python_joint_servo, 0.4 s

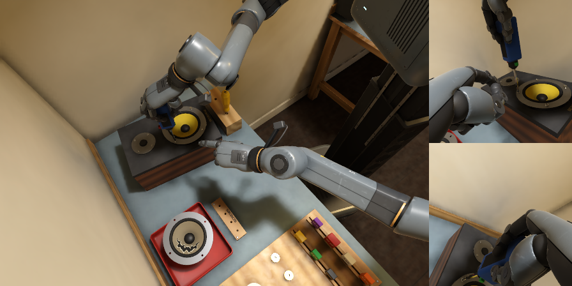R joints 47 22 -48 90 14 -86 57, 655 -39 336, 4 -10 -99, 100 -5 5, 22, tips 13 32 122, 24 57 121, 6 84 125, -16 85 121. L joints 18 53 -57 110 -1 -22 83, 530 57 239, 16 -52 -84, -93 21 -30, 0, tips 35 -78 94, 30 -110 121, 6 -40 65, -13 -38 59. Torso joints 861. Base. Camera 583 408 928, -5 -48 -87, -97 25 -9
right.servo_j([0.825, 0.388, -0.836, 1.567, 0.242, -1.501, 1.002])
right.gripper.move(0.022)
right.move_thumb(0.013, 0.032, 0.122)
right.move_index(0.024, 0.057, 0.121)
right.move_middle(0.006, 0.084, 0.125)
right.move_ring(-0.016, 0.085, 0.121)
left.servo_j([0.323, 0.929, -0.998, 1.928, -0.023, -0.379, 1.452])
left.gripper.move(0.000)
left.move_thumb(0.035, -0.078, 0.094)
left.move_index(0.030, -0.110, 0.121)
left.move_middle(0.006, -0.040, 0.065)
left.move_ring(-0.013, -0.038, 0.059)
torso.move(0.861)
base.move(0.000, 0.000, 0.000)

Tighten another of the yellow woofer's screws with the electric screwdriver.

right.servo_j([0.824, 0.385, -0.831, 1.559, 0.246, -1.515, 1.010])
right.gripper.move(0.007)
right.move_thumb(0.022, 0.059, 0.111)
right.move_index(0.024, 0.058, 0.121)
right.move_middle(0.006, 0.064, 0.121)
right.move_ring(-0.016, 0.079, 0.121)
left.servo_j([0.327, 0.927, -1.000, 1.925, -0.020, -0.380, 1.452])
left.move_index(0.029, -0.111, 0.120)
base.move(0.000, 0.000, -0.001)
